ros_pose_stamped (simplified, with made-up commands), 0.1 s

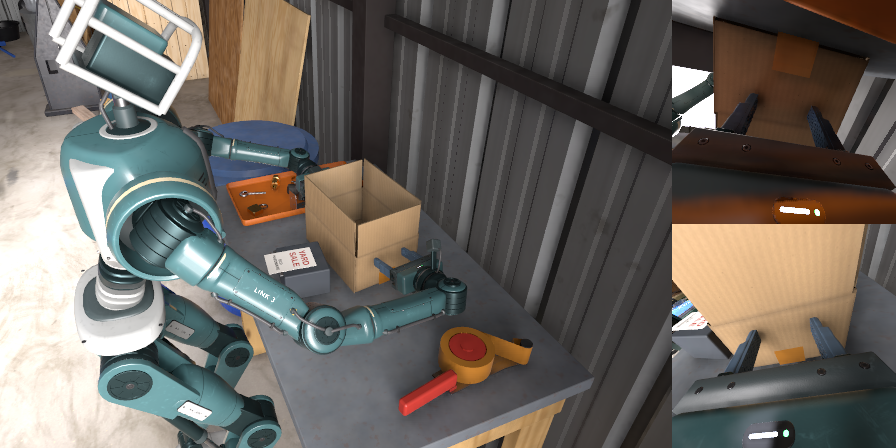R 533 -125 863, -12 98 -18, 99 12 0, 70. L 500 167 865, 13 -97 -19, 99 13 1, 70. Base. Camera 41 -947 1609, 32 76 -56, 92 -39 -1
right_pose: {position: {x: 0.5332, y: -0.1248, z: 0.8629}, orientation: {x: -0.510, y: -0.575, z: -0.423, w: 0.481}}
right_gripper: {position: 0.0697}
left_pose: {position: {x: 0.5002, y: 0.1673, z: 0.8649}, orientation: {x: 0.514, y: 0.577, z: -0.416, w: 0.479}}
left_gripper: {position: 0.0700}
base: {forward: 0.0000, left: 0.0000, turn_left: 0.000}

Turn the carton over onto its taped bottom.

right_pose: {position: {x: 0.5253, y: -0.1279, z: 0.8656}, orientation: {x: -0.513, y: -0.578, z: -0.416, w: 0.479}}
right_gripper: {position: 0.0698}
left_pose: {position: {x: 0.4924, y: 0.1698, z: 0.8709}, orientation: {x: 0.512, y: 0.581, z: -0.415, w: 0.477}}
base: {forward: 0.0000, left: 0.0002, turn_left: 0.000}
